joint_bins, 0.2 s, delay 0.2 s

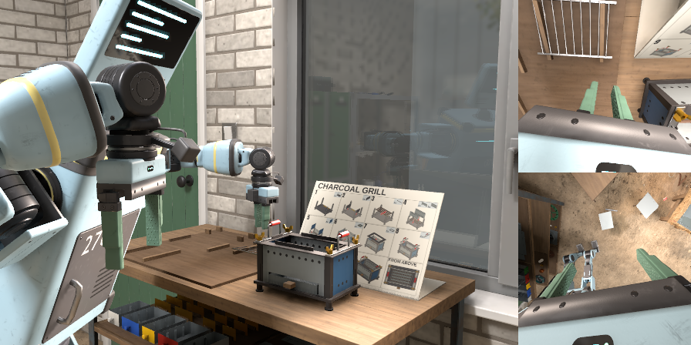R joints 148 75 -94 128 -64 107 -124, 330 -340 305, 1 0 -100, 0 -100 0, 110. L joints 108 104 -86 106 91 -90 -130, 309 600 139, -1 -1 -100, 74 -67 0, 26. Torso joints 446. Base. Camera 631 -975 482, -20 97 -11, 98 21 0

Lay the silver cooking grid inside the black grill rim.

128 128 128 128 128 128 128 255 121 120 122 91 132 139 110 59 128 128 128 128
